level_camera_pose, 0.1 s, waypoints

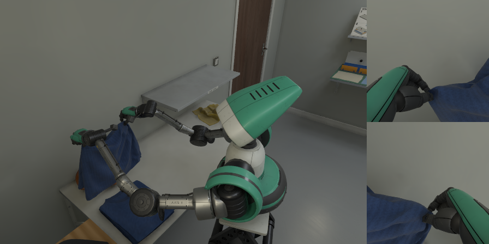R -316 722 1147, -33 92 23, -76 -40 52, 0, tips 16 51 123, 14 69 125, 6 46 63, -10 43 56, -22 42 51. L -472 720 964, -29 92 27, 67 40 -62, 0, tips 16 -51 123, 15 -66 125, 6 -45 64, -10 -42 56, -22 -42 51. Base. Camera 1170, -1 53 85, 100 2 0
R421680537467592523424460552000t500500500i500500500m500500500r500500500l500500500 L382680491471592527567540438000t500500500i500500500m500500500r500500500l500500500 B500500500

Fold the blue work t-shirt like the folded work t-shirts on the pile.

R421681538473594519422467554000t502519491i504478493m500499500r499499500l501499500 L381681491476594523569533436000t501481491i504522493m500500499r500501501
